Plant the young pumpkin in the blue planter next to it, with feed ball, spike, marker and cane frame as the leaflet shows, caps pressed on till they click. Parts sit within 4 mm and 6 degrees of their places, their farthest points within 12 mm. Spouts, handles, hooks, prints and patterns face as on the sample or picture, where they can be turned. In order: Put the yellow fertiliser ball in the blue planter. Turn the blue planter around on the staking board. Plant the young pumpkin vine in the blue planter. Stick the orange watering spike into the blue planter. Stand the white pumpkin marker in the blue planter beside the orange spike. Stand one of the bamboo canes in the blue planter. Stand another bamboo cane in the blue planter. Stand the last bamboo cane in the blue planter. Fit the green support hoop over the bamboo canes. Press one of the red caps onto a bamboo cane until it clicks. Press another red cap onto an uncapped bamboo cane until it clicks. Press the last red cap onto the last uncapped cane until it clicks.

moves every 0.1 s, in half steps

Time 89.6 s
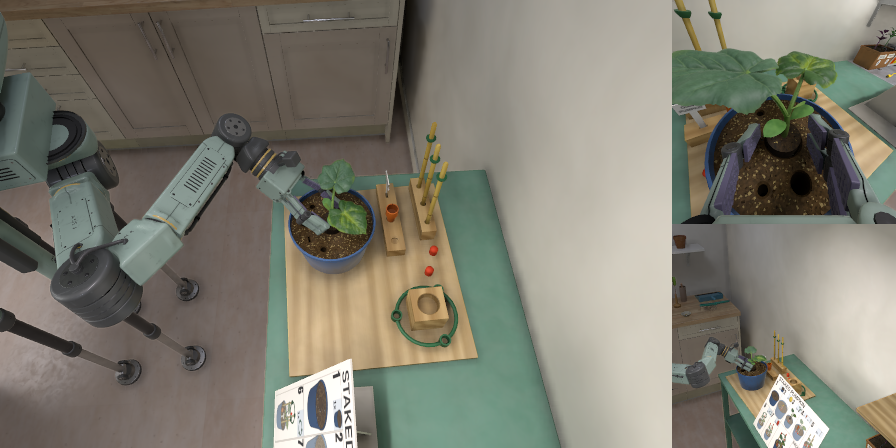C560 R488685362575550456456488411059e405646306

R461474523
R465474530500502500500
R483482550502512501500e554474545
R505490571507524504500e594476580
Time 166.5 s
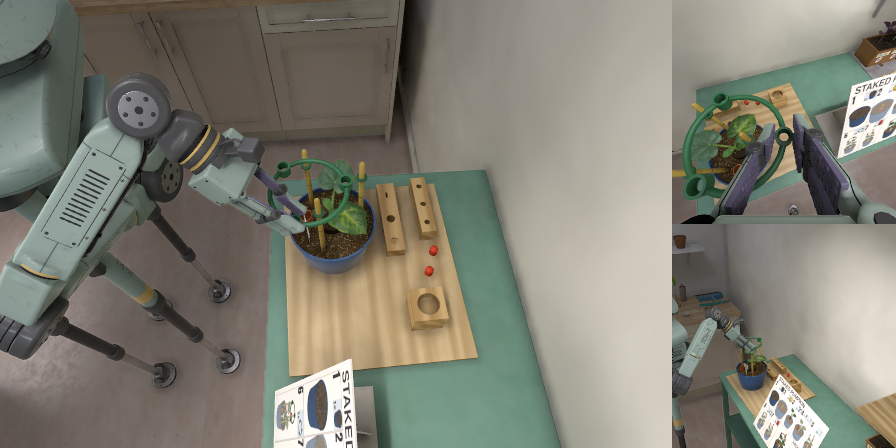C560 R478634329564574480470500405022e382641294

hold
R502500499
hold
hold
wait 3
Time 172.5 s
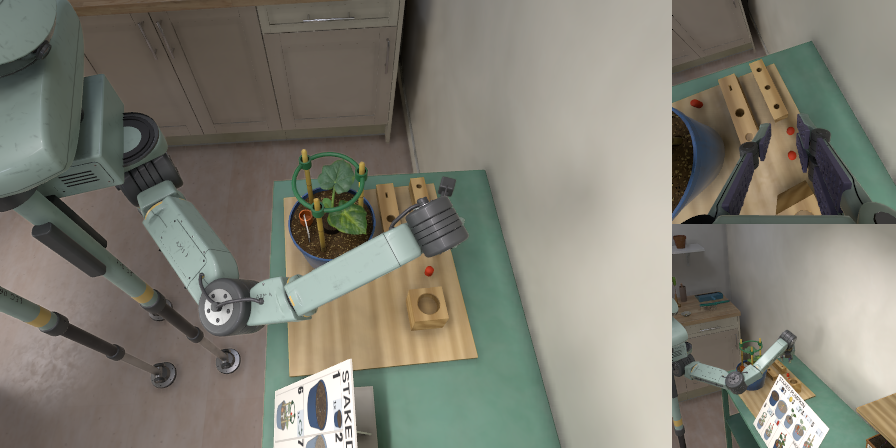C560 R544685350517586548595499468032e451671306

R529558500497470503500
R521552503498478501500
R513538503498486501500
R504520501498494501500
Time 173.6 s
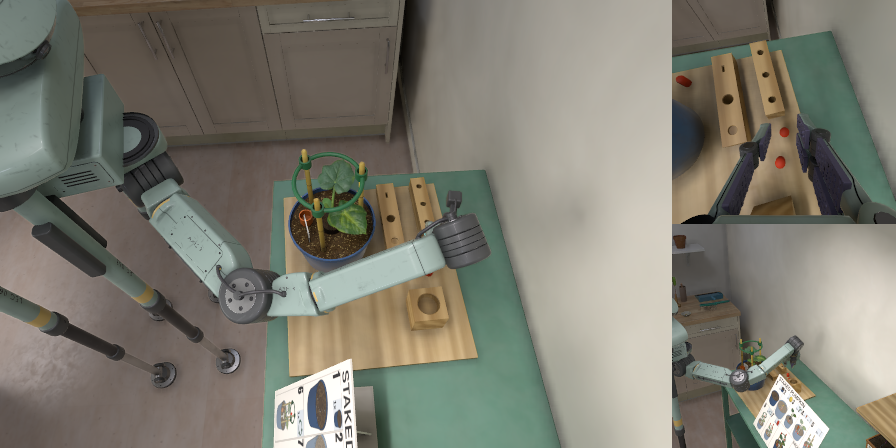C560 R548696351509587549598500483032e458674312

R501516502500500500503
R502534506
R502548508
R502552508
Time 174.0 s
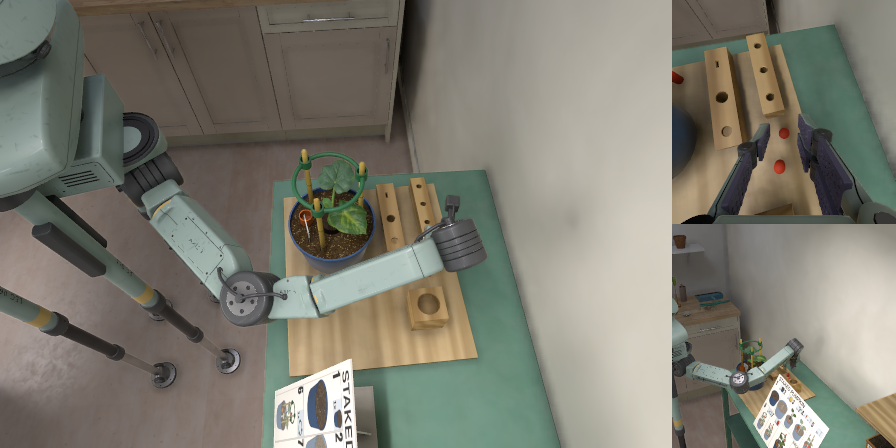C560 R548702352509587549598500483035e457677312

R502548508
R502538506
R499530504
R499522502
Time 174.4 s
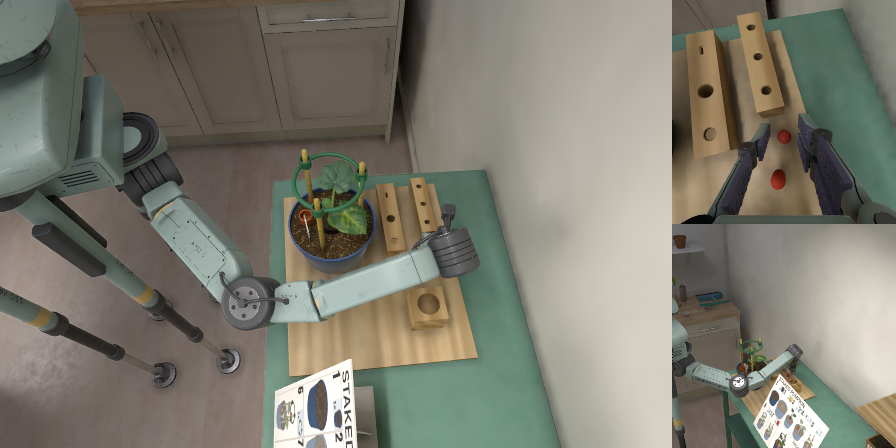C560 R548711353508587549598500483035e457682312

R501512502
hold
hold
hold
R500498500500500500465
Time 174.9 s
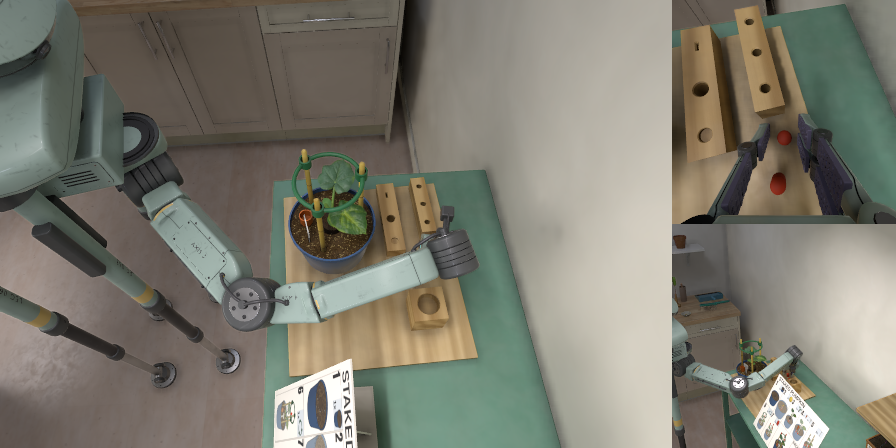C560 R548712353508587549598500483035e456683312

hold
hold
hold
hold
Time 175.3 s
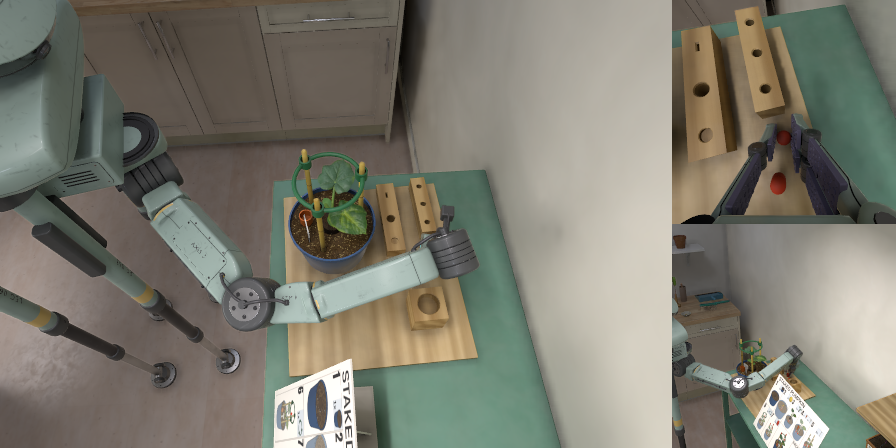C560 R548712353508587549598500483018e456683312

hold
hold
hold
hold
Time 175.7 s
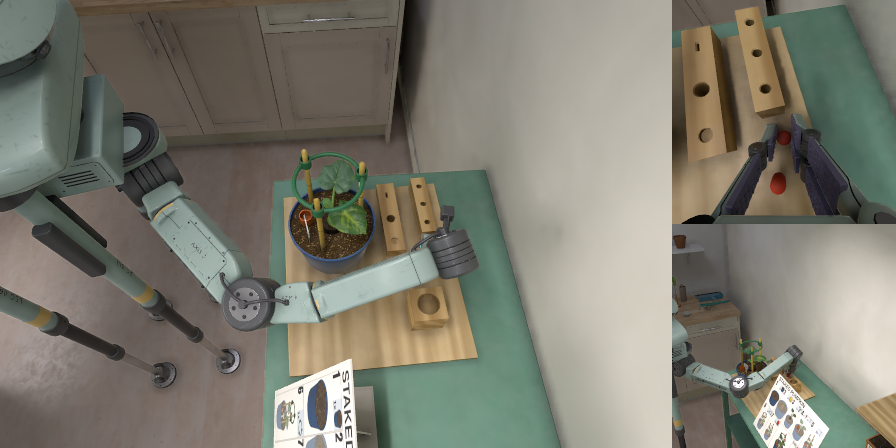C560 R548712353508587549598500483017e456683312

hold
hold
hold
R500478500
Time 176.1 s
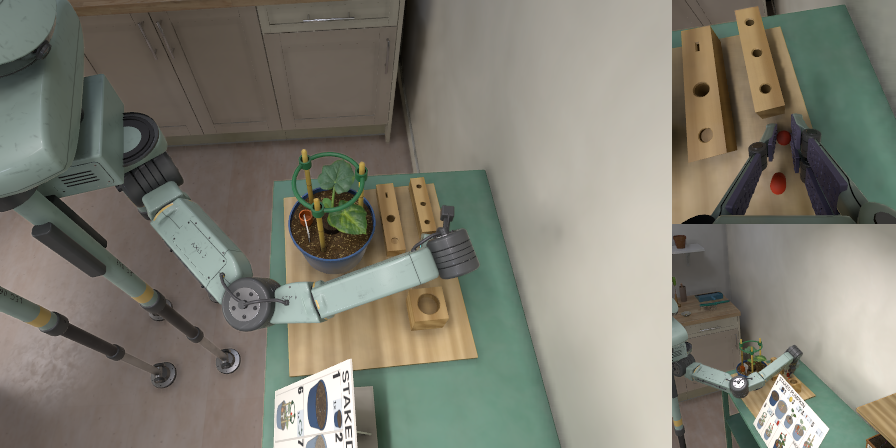C560 R548712353508587549598500483017e456683312

R496450501500504500500
R485424506500514500500
R472412512500522500500
R467406515500528500500e473474476
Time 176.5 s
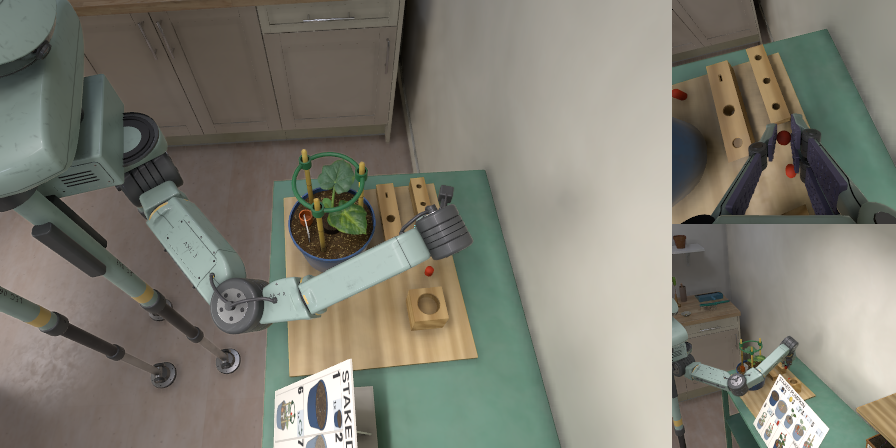C560 R544695355515587547595500470017e454677309

R465406518500530500500e473470478
R465406518502530499500
R463404518502528501500
R464404520501528502500
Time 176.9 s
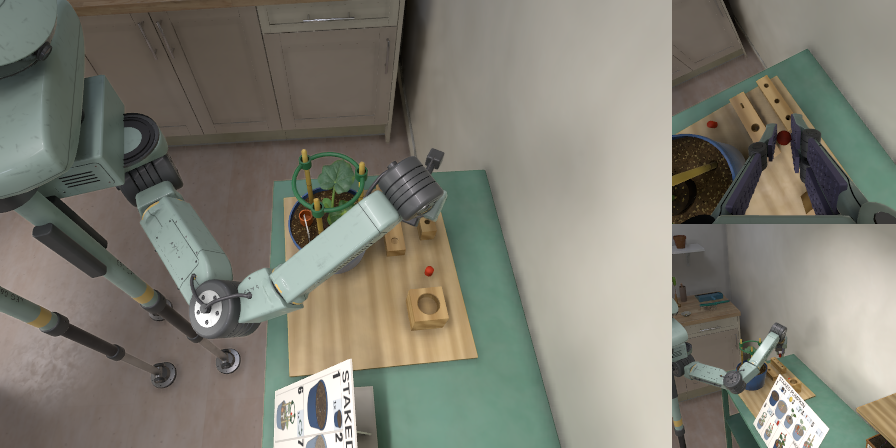C560 R536673359526587543586500449017e448668304

R464404522500528500500
R464406522502526499500
R464406522502526501500
R463406522501526502500
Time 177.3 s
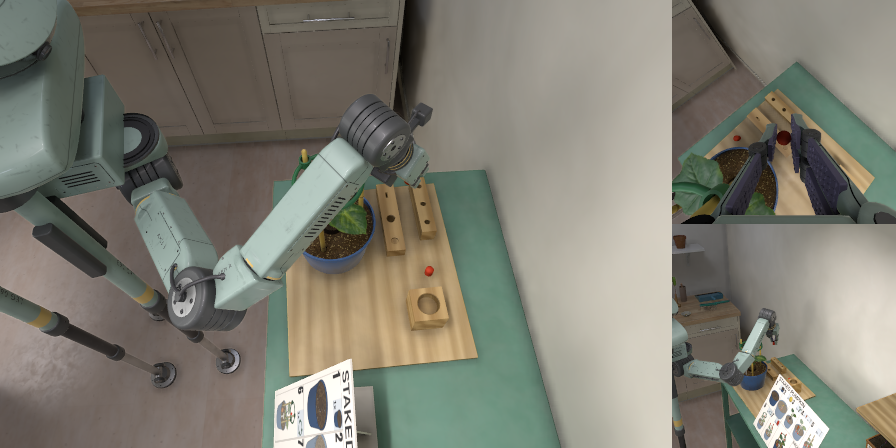C560 R528652364534586537574500433017e445654304

R458410520500526500500
R445418513500526500500
R437434505500524500500
R444464499500516500500
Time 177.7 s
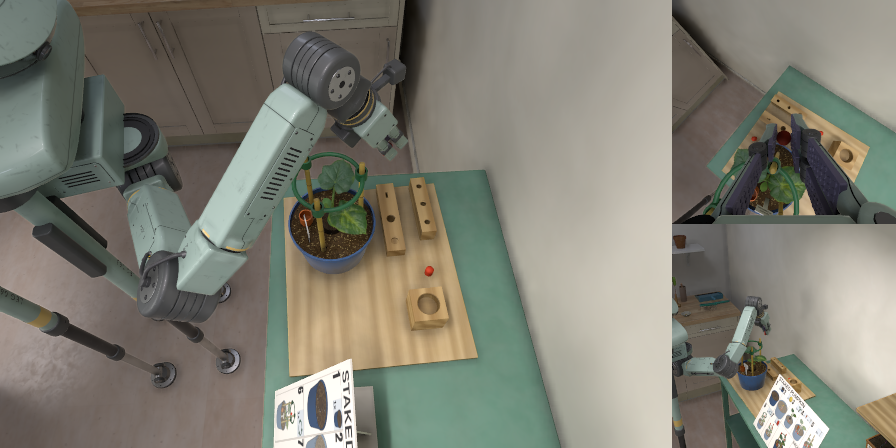C560 R516636366541586530560499420017e438641304

R459490494501510502500
R480502495
R493502498
hold
hold
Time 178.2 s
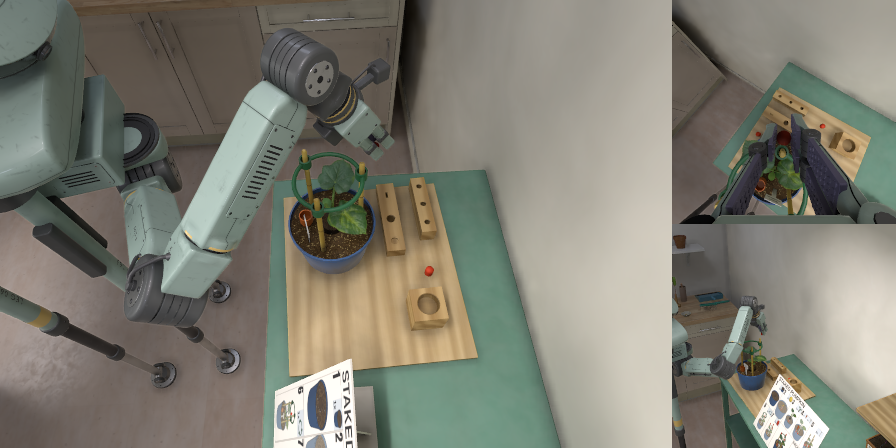C560 R512636365541587529558500418017e434640302

hold
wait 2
R485504492
R473508484499500498500
R475512484
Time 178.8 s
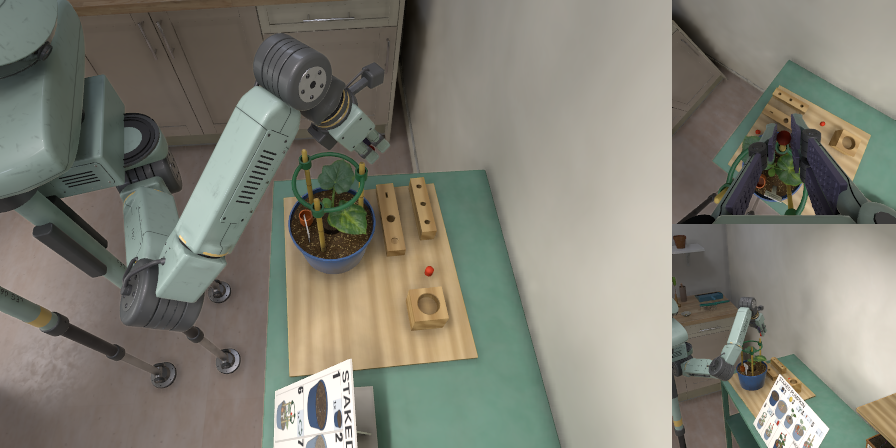C560 R509637364541586529558500418017e432642300

R483518490
R493520498
R498516499
R500514500
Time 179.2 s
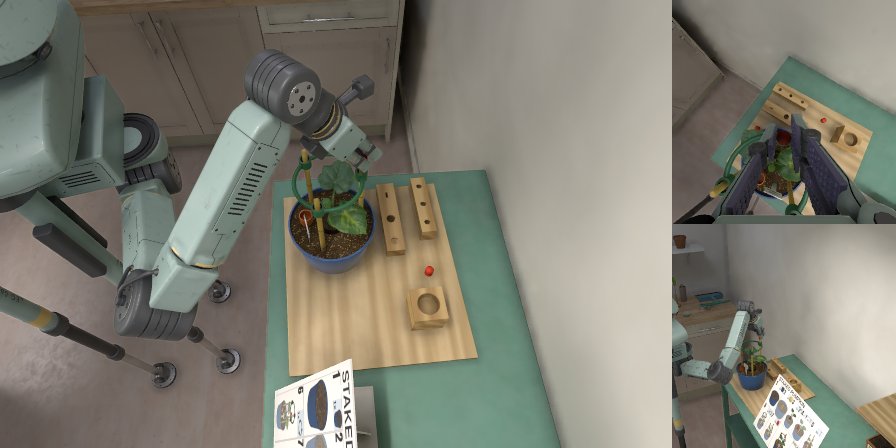C560 R507641362541586529558499418017e429645298

R500514500
hold
R500506500
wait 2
R501508502499500502500
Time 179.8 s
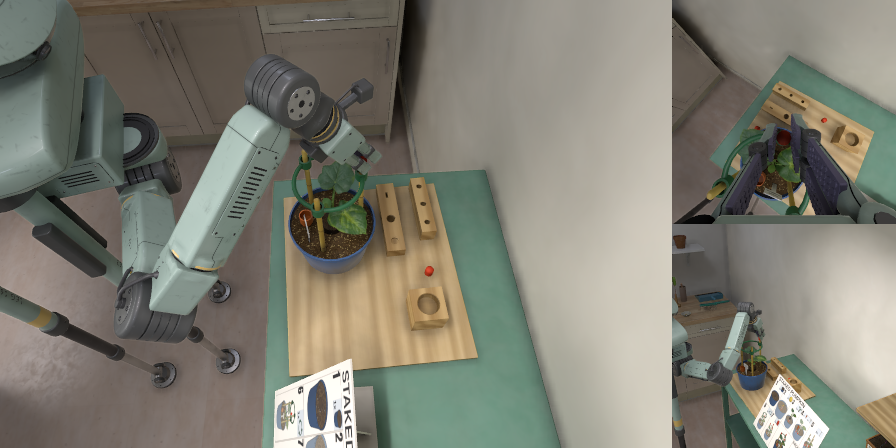C560 R507642362542586529558500418017e429646298

R501512502
R501514502499500502500
R502518501
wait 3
R503520503
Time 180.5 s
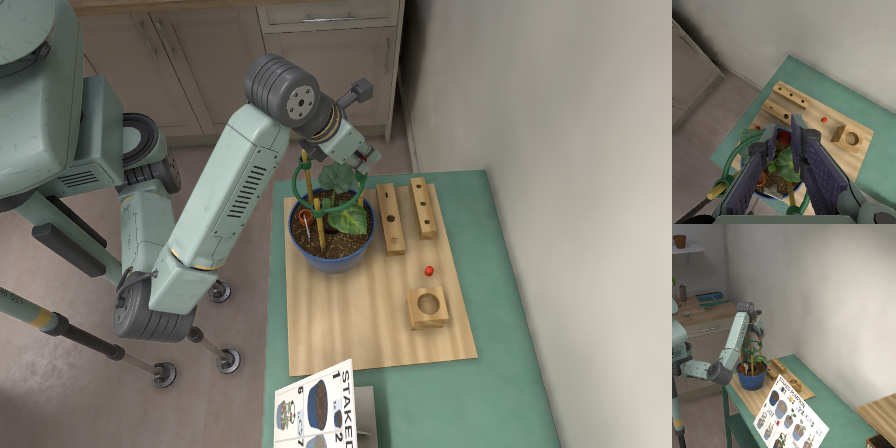C560 R507642363542586529557499418017e429646298

R505522503497500505500
R505524503
hold
hold
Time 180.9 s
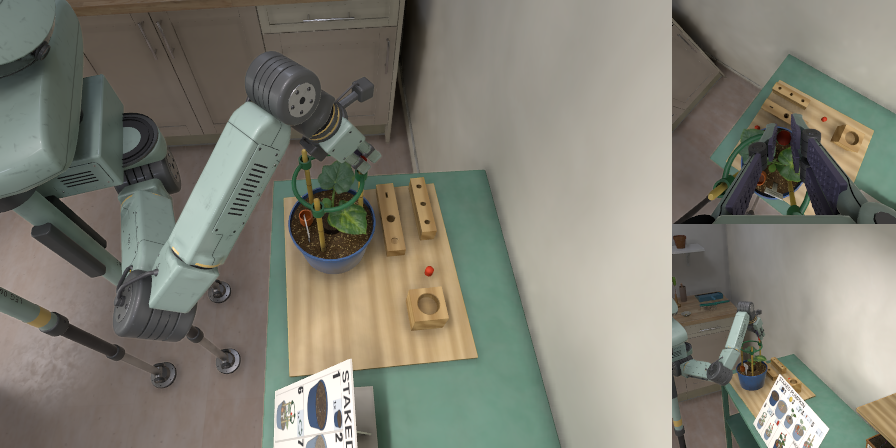C560 R507642363541587528557499418017e429645298

R504526501
R504528501
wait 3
R507532502
R507534502497500505500
hold
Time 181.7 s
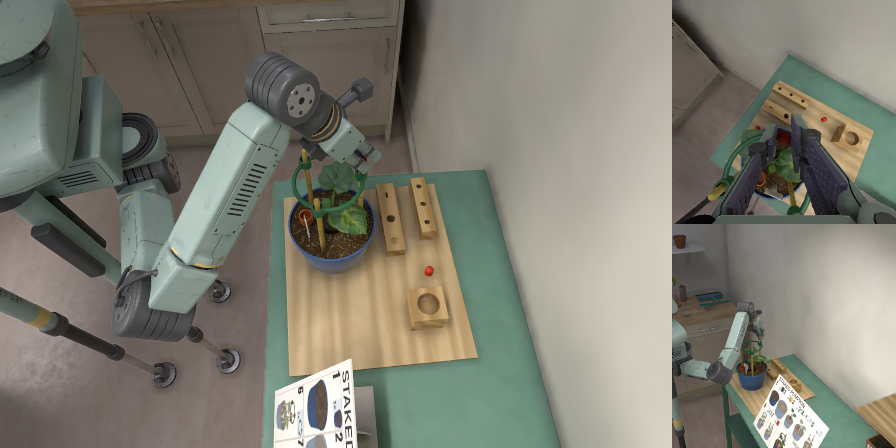C560 R507642363542587528557499418017e429645298

hold
hold
R504524501
R502514499501498502500
R501508498
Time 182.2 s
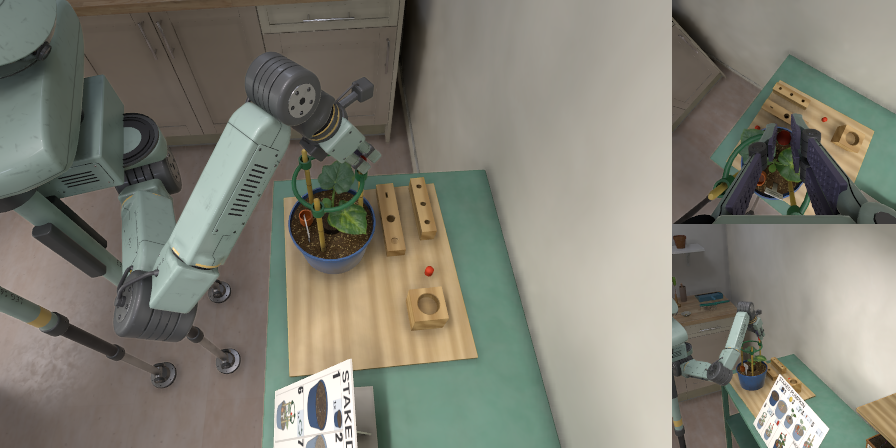C560 R507642363541586529558500418017e429645298

R501504498500500500500
R502502499
hold
hold
R500502500500500500514
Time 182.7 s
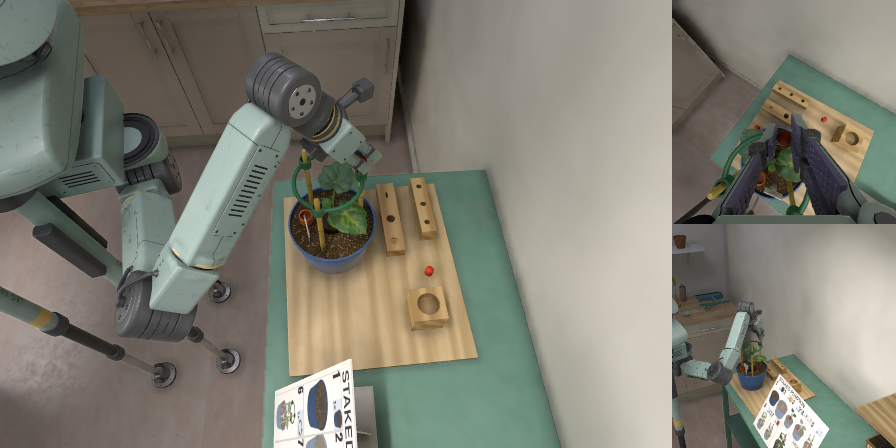C560 R507642363541587528557500418017e429645298

hold
hold
hold
hold
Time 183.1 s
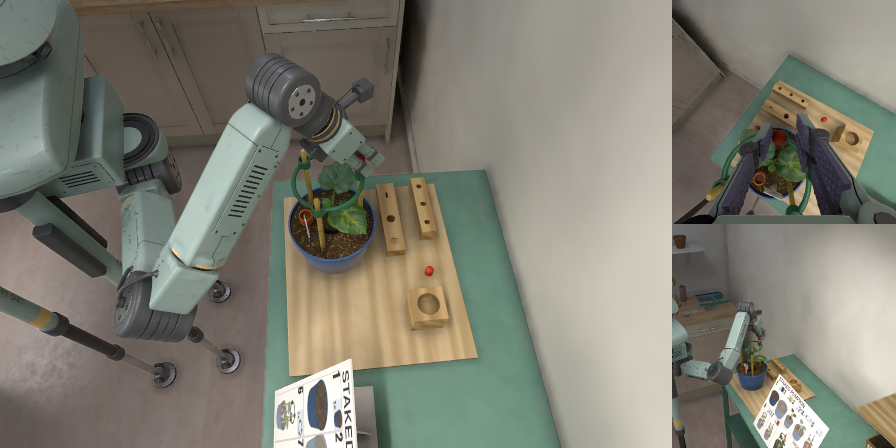C560 R507642363541587528557500418031e429646298

hold
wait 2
R500500500500500500469
hold
hold
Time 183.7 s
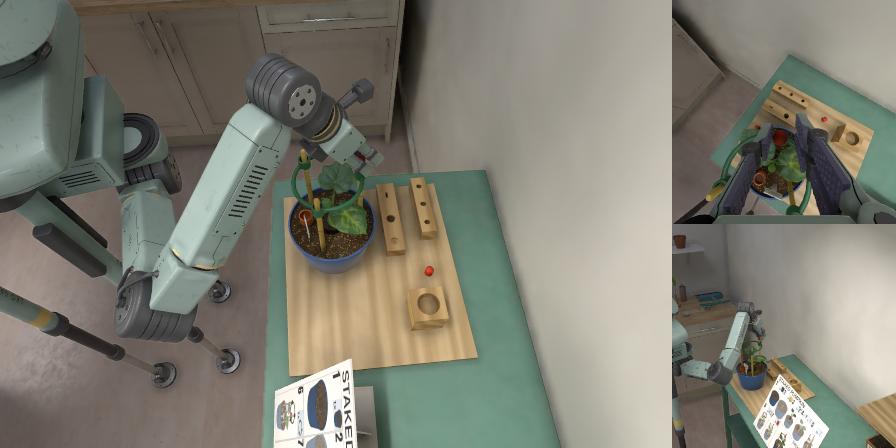C560 R507642363541587528557500418026e429646298

hold
hold
hold
hold
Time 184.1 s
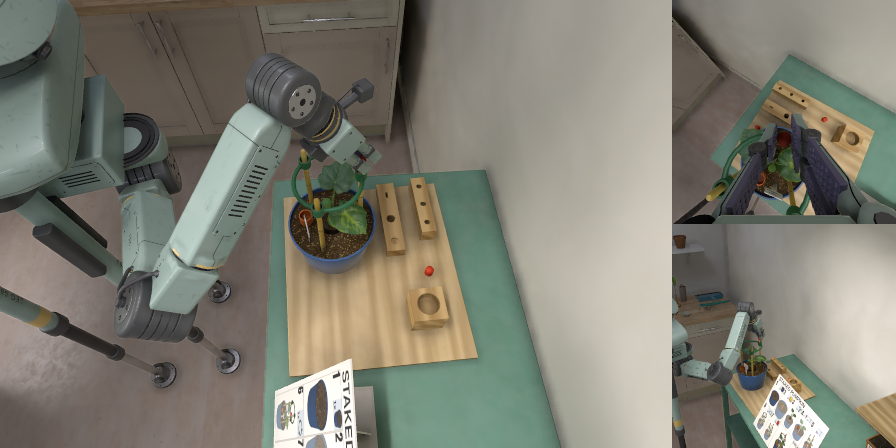C560 R507642363541587528557500418017e429646298

hold
hold
hold
R502508501
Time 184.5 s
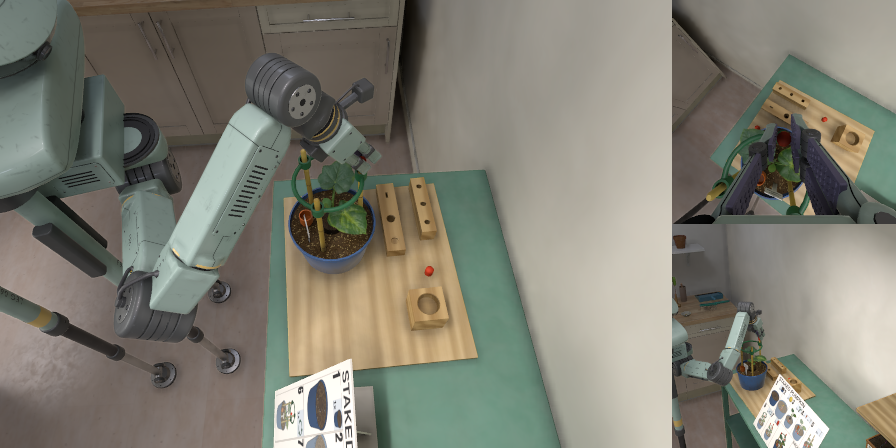C560 R507642363541587528557500418017e429646298

R502516501499500502500
R502522501
R504526501497500505500
R504526501
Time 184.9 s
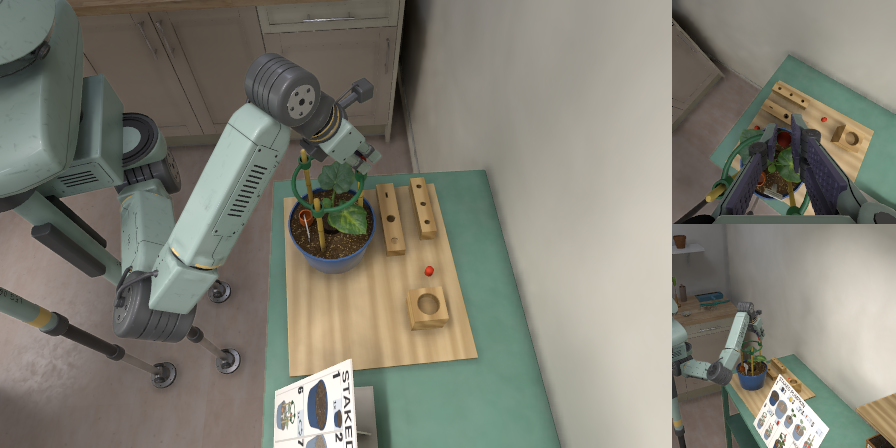C560 R507642363541587528557499418017e429645298

hold
hold
R505532503
R505536503500500506500
hold
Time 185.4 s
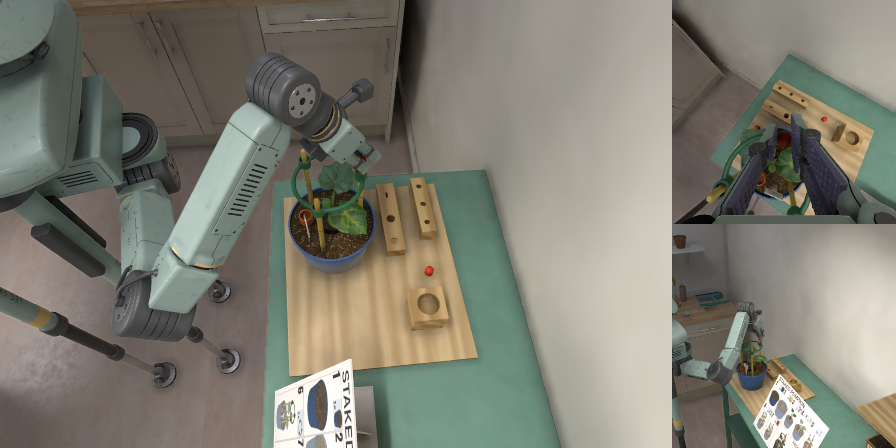C560 R507642363541587528557500418017e429645298

R507536502500498506500
hold
hold
R506536500
R506538500
R506538500500500506500
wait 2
R504528501499500504500
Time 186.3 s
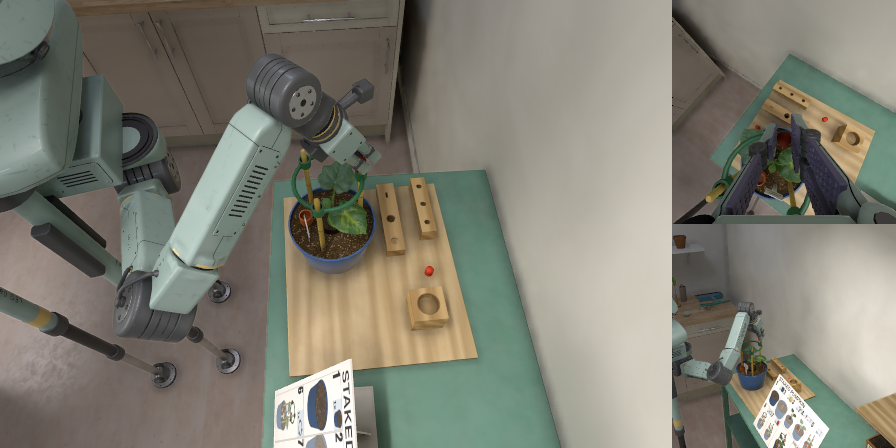C560 R507642363541587528558500418017e430646298

R504518499501500502500
R502510499e506510498
R502504499500500500500
R501502502
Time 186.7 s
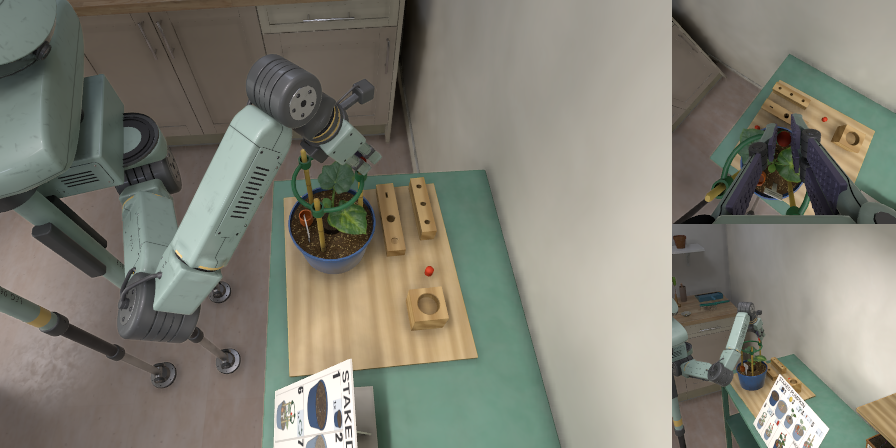C560 R507642363541587528557500418017e430647298

hold
hold
R500502500501500502510
R500502500501500502507
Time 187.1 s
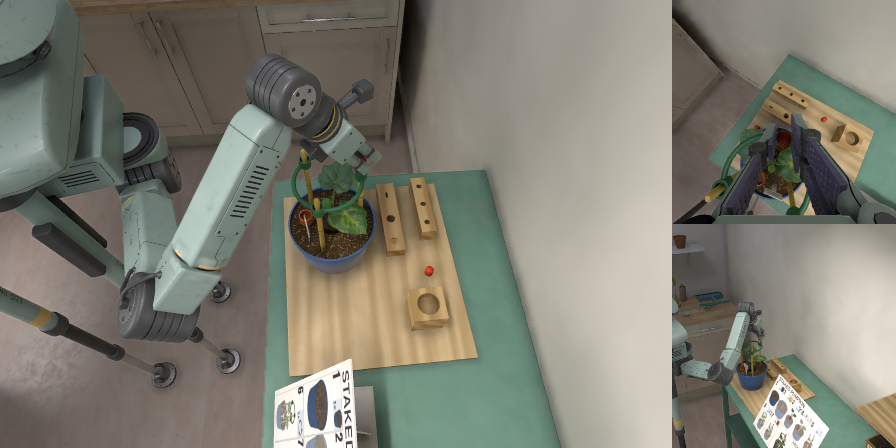C560 R507642363541587528557499418019e430646298

hold
hold
hold
hold
R495480497500500500511
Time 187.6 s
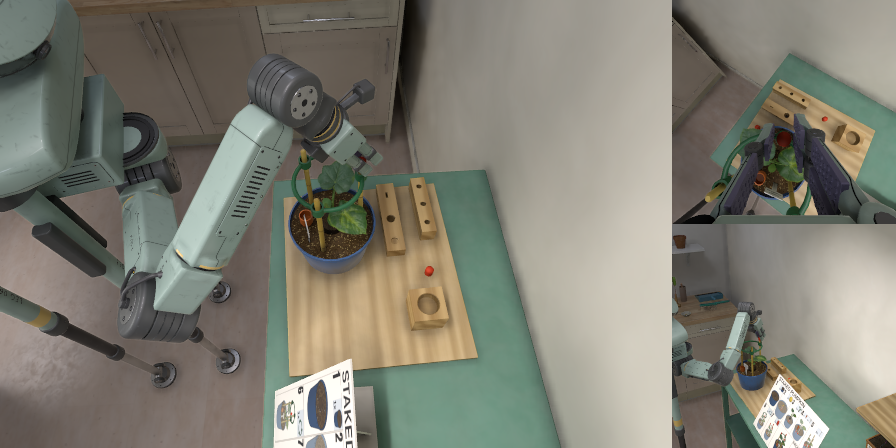C560 R507642363540587528557500418024e430646298

R488458495
R481444505
R473444516
R467472509
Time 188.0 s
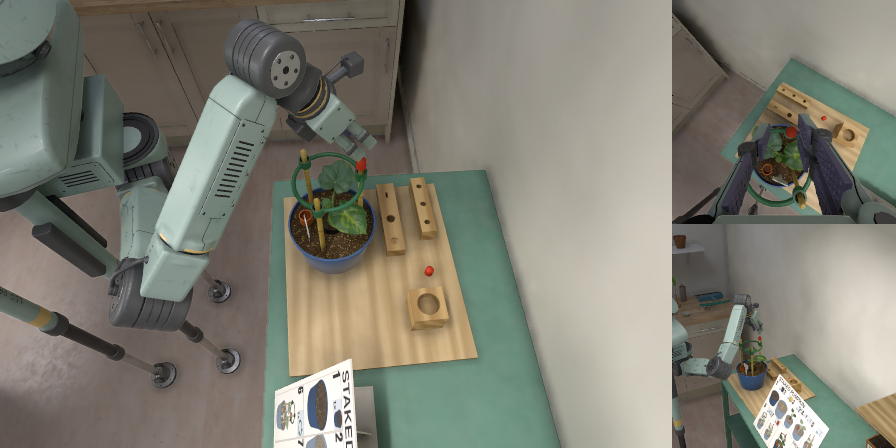C560 R502631364541587528558500418035e429639300

R465502495
R481510491
R495504497
R499502502500500500500
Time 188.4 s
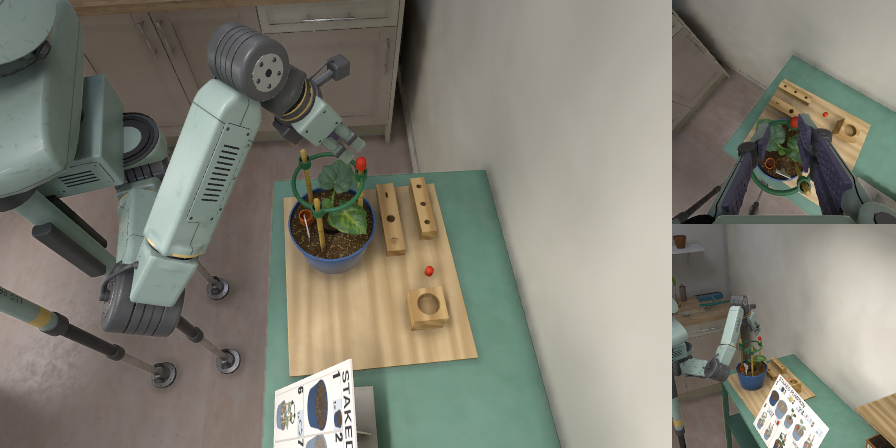C560 R498632363541587528557500418035e427640299

R500502500
hold
B500502500
B501507500
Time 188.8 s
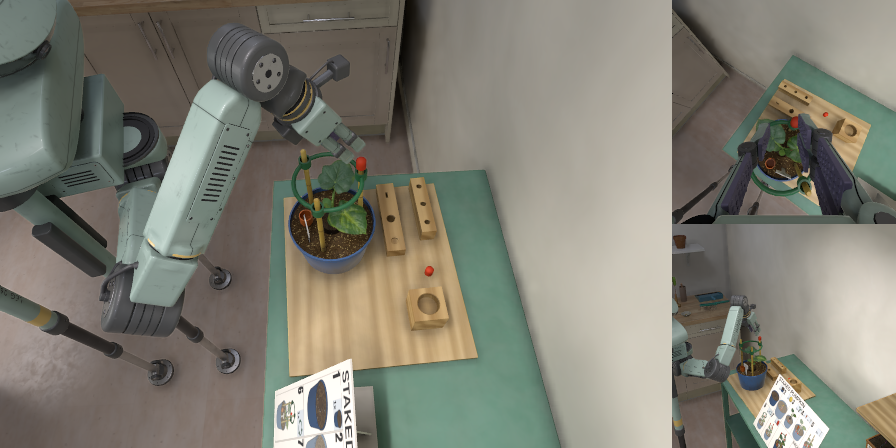C560 R498632363541587528557500418035e426640299

B502512500
B503516500
B503520500
B504524500
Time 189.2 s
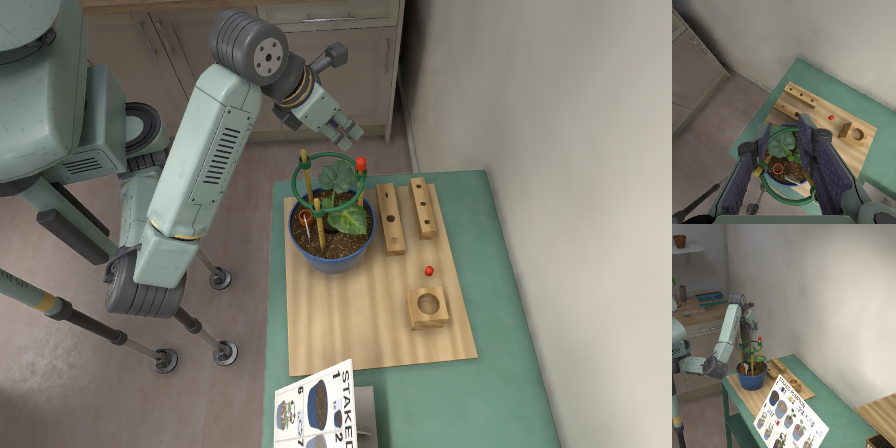C560 R497632371541587528557500418035e426641306

B505527501
B506530501
R500500500 B507535500
B507537500
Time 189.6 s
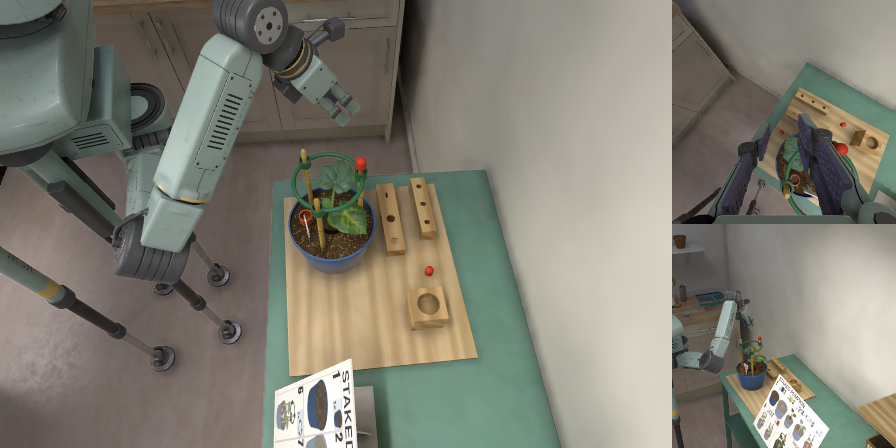C560 R497632386541587528557500418035e425641319

B507539501
B507540501
B507542500
B508542500
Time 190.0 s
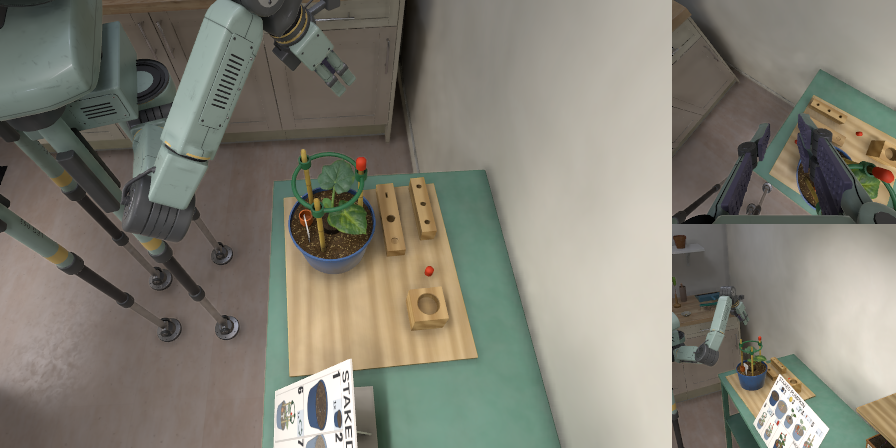C560 R495632404541587529558500418035e424640337

B508544500
B508543501
B508542501
B507540500
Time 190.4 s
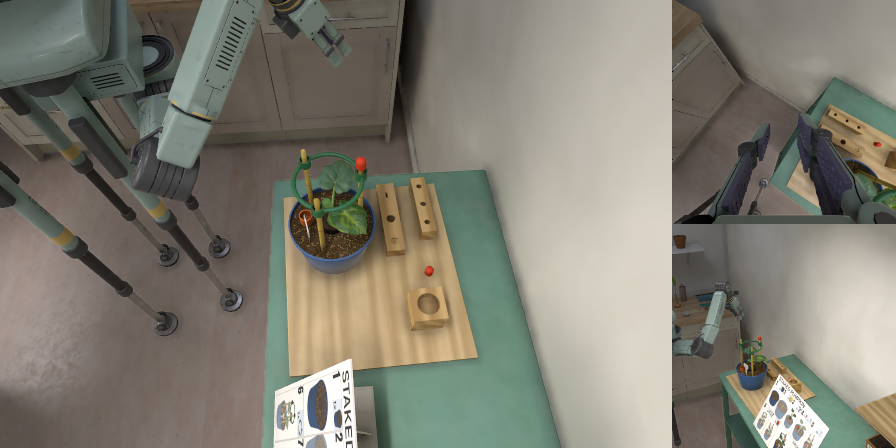C560 R494632424541587528558500418035e423640357

B507539500
B507538501
B507536501
B506532500
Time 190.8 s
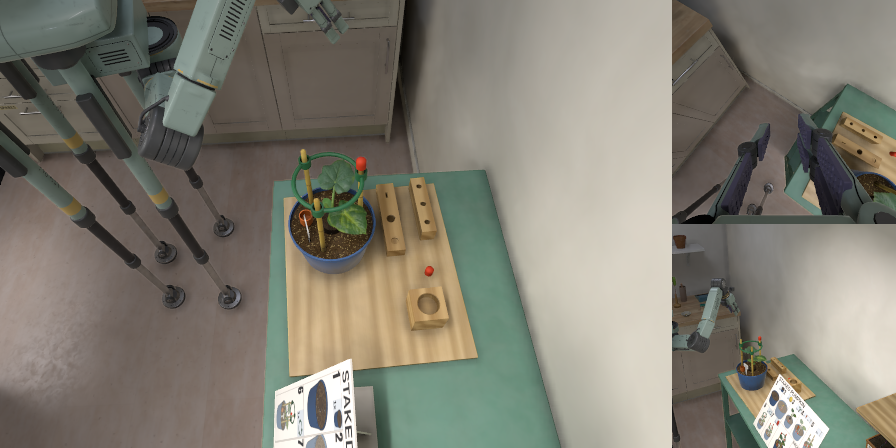C560 R493632441541587528558500418035e422640374

B505529500
B504525500
B504521500
B503517500
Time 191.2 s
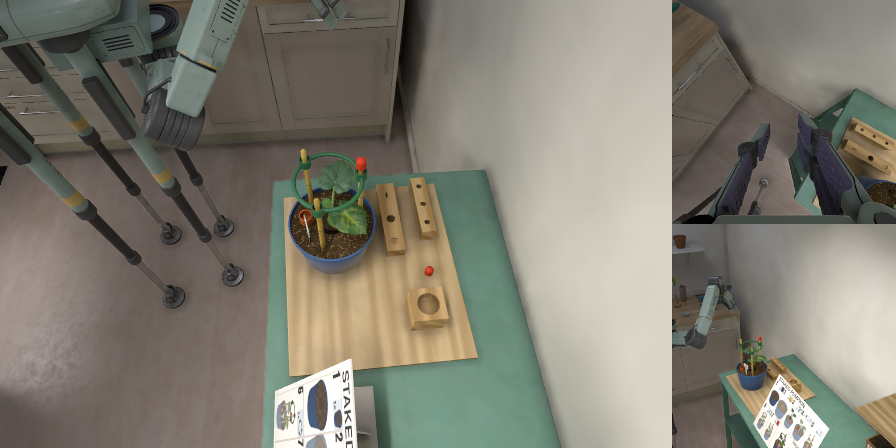C560 R492632451541587528558500418035e421640385

B502512500
B502508500
hold
hold
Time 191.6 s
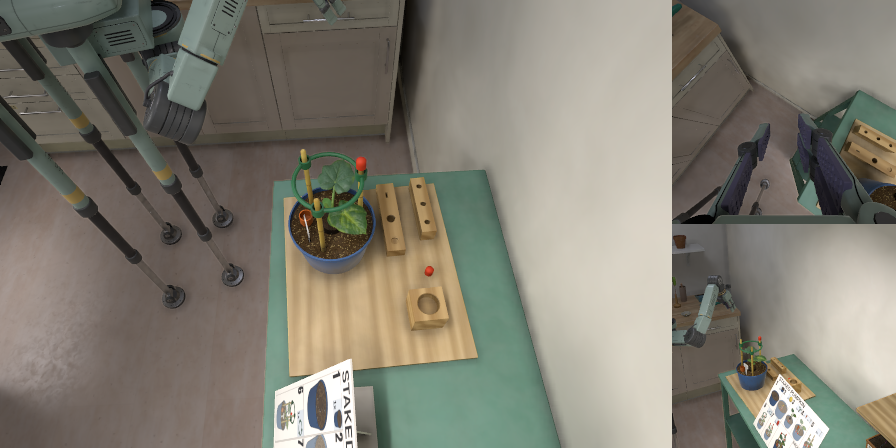C560 R492632454541587528558500418035e421640389

hold
hold
hold
hold
hold
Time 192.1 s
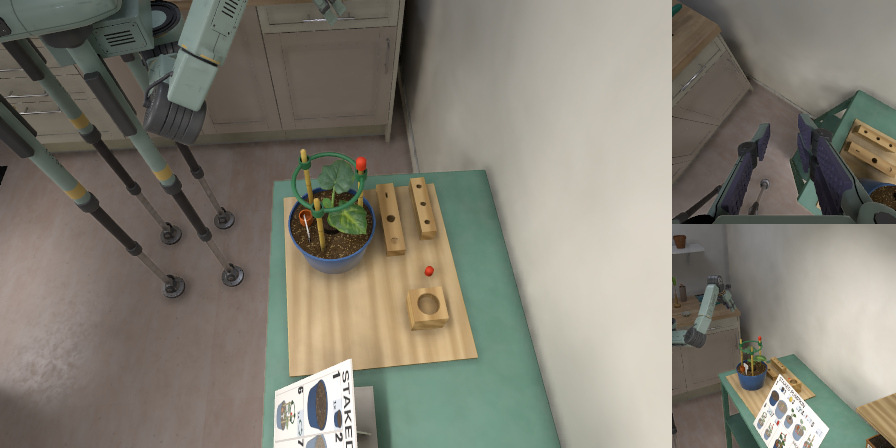C560 R492632454541587529558500418035e421640389

R510508483499508498500
R521518463499518496500
R533528444497526497500
R542536431497532495500
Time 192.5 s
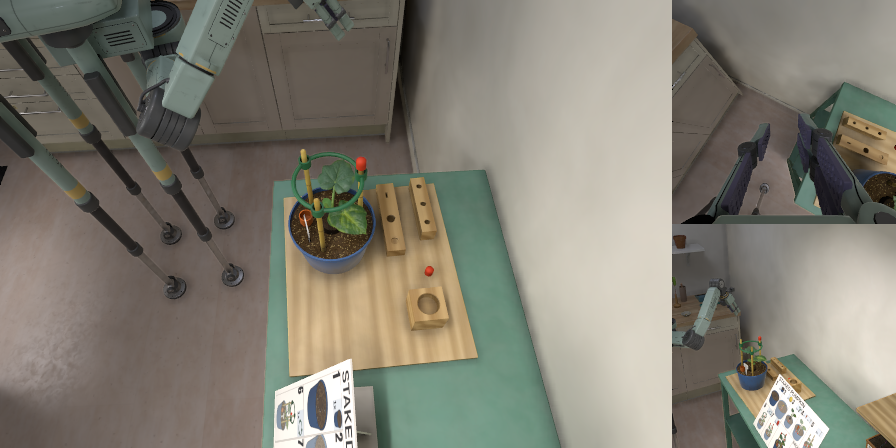C560 R498637445546586521545497411035e418642387

R544538424496536493500
R542536423496536493500
R543536420496538493500
R545538418496538493500
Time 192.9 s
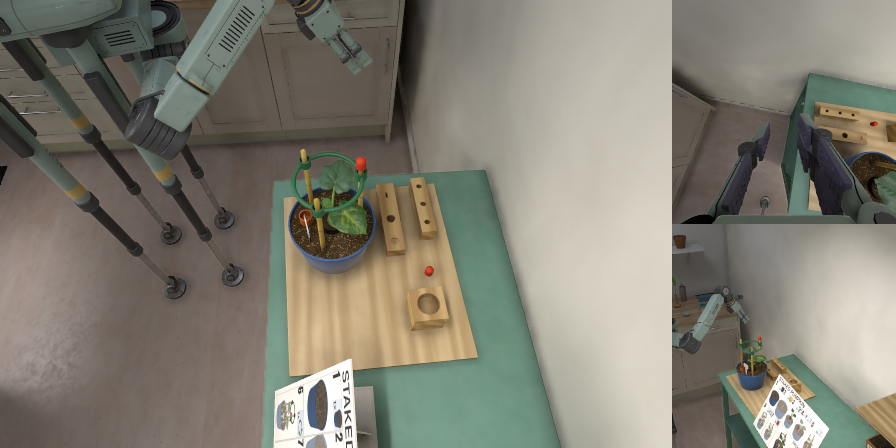C560 R507645427554584504518493402035e412645385

R543538418496536493500
R542538417496536493500
R544536416496538493500
R542534417496538493500
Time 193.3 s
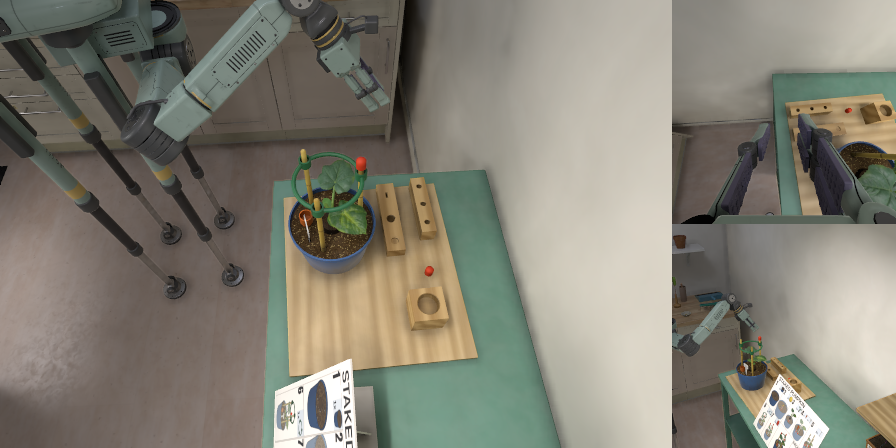C560 R517653409557581487491491401035e410647384

R542534417496536493500
R544536414496536493500
R542536417496536493500
R540536417496538493500
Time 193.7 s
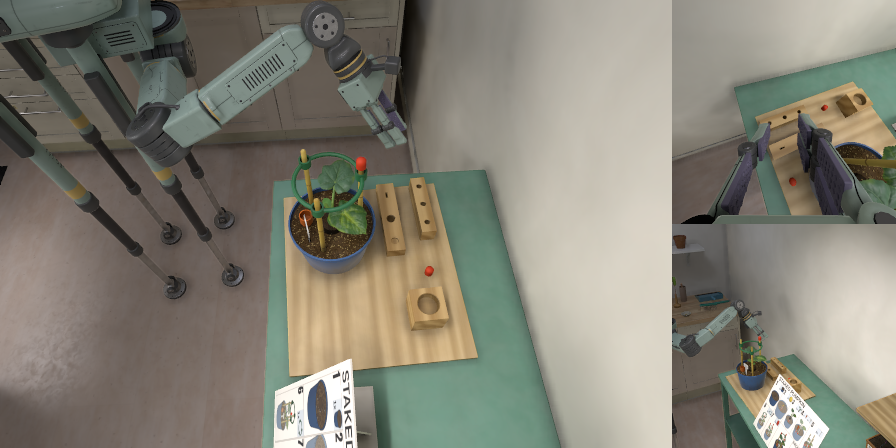C560 R526661390555578470464490407035e412648384

R540534417494538493500e533512506
R541534419494538493500e535512507
R537536426496536493500
R534536431496536493500
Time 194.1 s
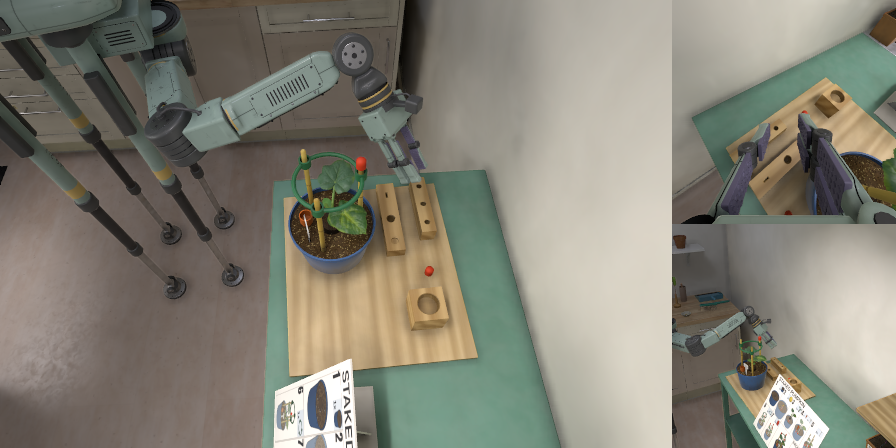C560 R534669373547575453439489421035e419651385

R529536439496538493500
R527536445496538491500
R524536450496538491500
R521534455496538493500
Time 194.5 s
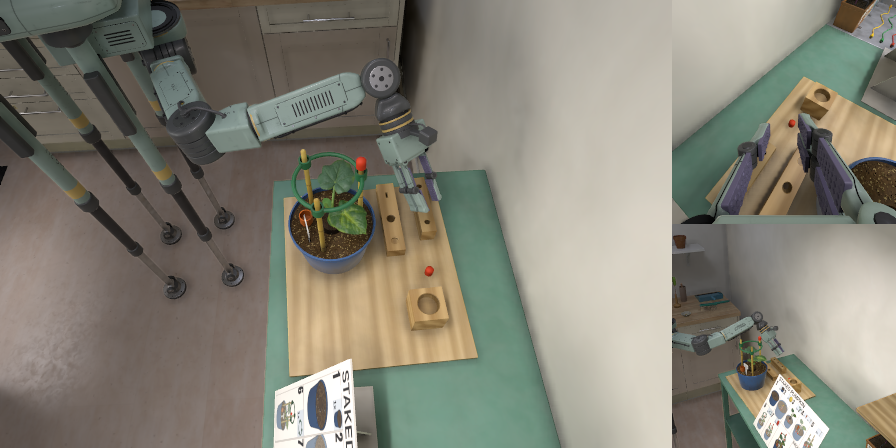C560 R539677361536571440419491442035e428653388

R517534462494538493500
R514534465494536493500
R513534470496536493500
R511534472496538493500
